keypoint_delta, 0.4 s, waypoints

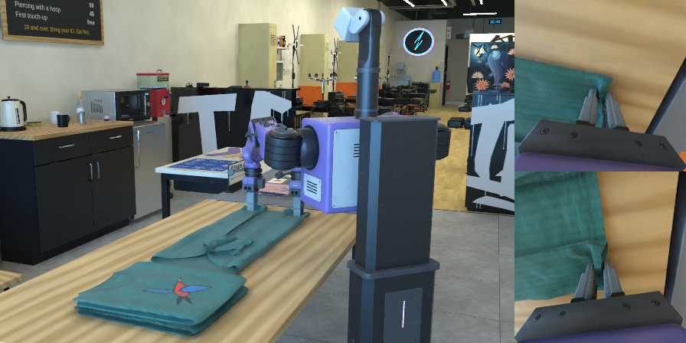R 154 531 2042, -2 100 -5, 39 5 92, 17. L -18 531 2118, -2 100 -4, 39 5 92, 17. Base. Camera 1346, 0 18 98, 100 0 0

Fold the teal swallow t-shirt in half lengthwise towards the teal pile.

R500504499504500511497499495 L499504499499500494506501510 B500500500
